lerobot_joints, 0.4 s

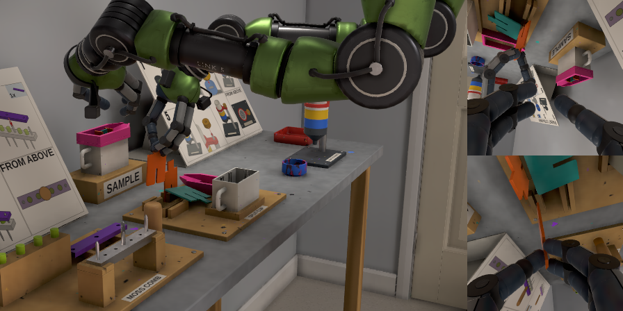R joints -27 12 80 -2 -45 -135, 576 91 132, 5 50 -86, -99 11 1, 0, tips 0 -6 144, 12 7 146, -12 7 146. L joints 15 0 101 38 -50 -160, 592 188 223, 33 -71 -62, 91 42 0, 18, tips 0 18 145, 12 -17 146, -12 -17 146. Torso joints 815. Camera -154 1020 435, 50 -82 -26, -85 -53 1
{"right_j1.pos": -26.7, "right_j2.pos": 12.5, "right_j3.pos": 80.1, "right_j4.pos": -2.1, "right_j5.pos": -44.5, "right_j6.pos": -134.7, "right_grip.pos": 0, "right_thumb_x.pos": 0.0, "right_thumb_y.pos": -6.4, "right_thumb_z.pos": 143.8, "right_index_x.pos": 11.5, "right_index_y.pos": 6.8, "right_index_z.pos": 146.3, "right_middle_x.pos": -11.5, "right_middle_y.pos": 7.0, "right_middle_z.pos": 145.7, "left_j1.pos": 14.6, "left_j2.pos": 0.1, "left_j3.pos": 101.0, "left_j4.pos": 38.4, "left_j5.pos": -50.2, "left_j6.pos": -160.5, "left_grip.pos": 14, "left_thumb_x.pos": 0.0, "left_thumb_y.pos": 18.3, "left_thumb_z.pos": 145.3, "left_index_x.pos": 11.5, "left_index_y.pos": -17.0, "left_index_z.pos": 146.4, "left_middle_x.pos": -11.5, "left_middle_y.pos": -17.0, "left_middle_z.pos": 146.4, "t1.pos": 815.3}

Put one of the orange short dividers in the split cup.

{"right_j1.pos": -37.3, "right_j2.pos": -0.6, "right_j3.pos": 104.2, "right_j4.pos": -37.2, "right_j5.pos": -74.8, "right_j6.pos": -81.5, "right_grip.pos": 0, "right_thumb_x.pos": 0.0, "right_thumb_y.pos": 20.5, "right_thumb_z.pos": 126.4, "right_index_x.pos": 11.5, "right_index_y.pos": -16.7, "right_index_z.pos": 132.9, "right_middle_x.pos": -11.5, "right_middle_y.pos": -15.7, "right_middle_z.pos": 132.8, "left_j1.pos": 14.6, "left_j2.pos": 0.2, "left_j3.pos": 100.9, "left_j4.pos": 38.4, "left_j5.pos": -50.1, "left_j6.pos": -160.5, "left_grip.pos": 15, "left_thumb_x.pos": 0.0, "left_thumb_y.pos": 18.6, "left_thumb_z.pos": 145.3, "left_index_x.pos": 11.5, "left_index_y.pos": -17.3, "left_index_z.pos": 146.5, "left_middle_x.pos": -11.5, "left_middle_y.pos": -17.3, "left_middle_z.pos": 146.5, "t1.pos": 815.3}
